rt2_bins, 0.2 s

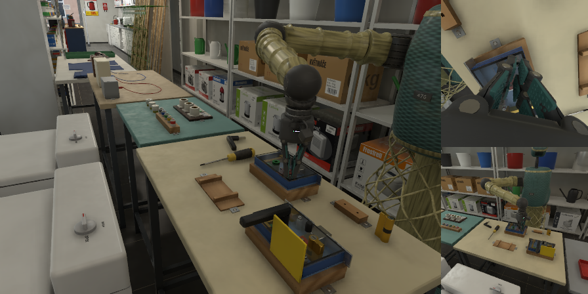R 741 44 79, -1 -2 -100, 81 -59 0, 7. Camera 1216 625 452, -38 -83 -40, -91 41 2

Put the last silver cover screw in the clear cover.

0 125 131 128 128 128 50 255
